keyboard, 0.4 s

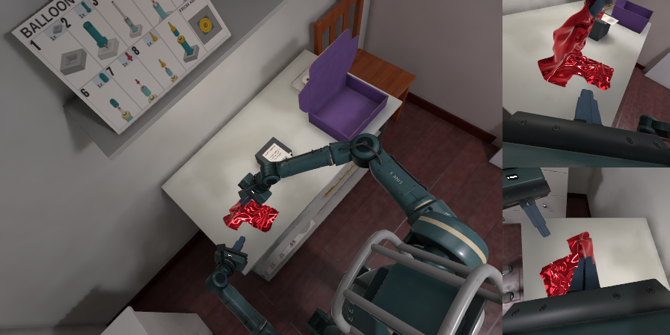R -248 1089 395, -60 79 -15, -66 -38 64, 2. L -272 1176 269, 28 56 78, 94 0 -34, 0. Base. Camera 1247, -18 88 43, 98 20 0

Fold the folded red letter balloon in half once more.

R> a1 w1 x2
